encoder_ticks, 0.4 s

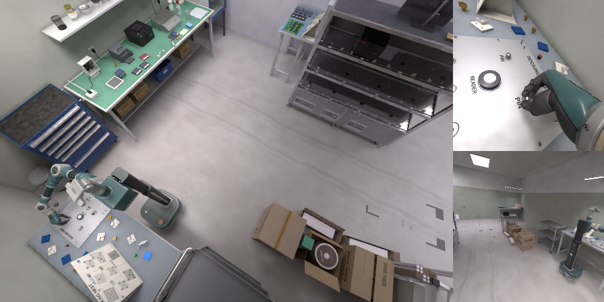R joints 62 83 -84 85 131 -53 -60, 446 -392 881, -16 17 -97, 71 71 1, 8, tips 14 33 125, 24 55 125, 6 59 125, -10 43 57, -22 42 51. Torso joints 720. Base. Camera -127 846 2585, -36 -21 -91, -51 86 1
2753,2989,1087,3019,3536,1442,1370,8,14,33,125,24,55,125,6,59,125,-10,43,57,-22,42,51,720,0,0,2048

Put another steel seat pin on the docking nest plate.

2752,2988,1086,3019,3536,1442,1370,16,14,29,125,24,58,125,6,63,126,-10,43,56,-21,41,51,720,0,0,2048
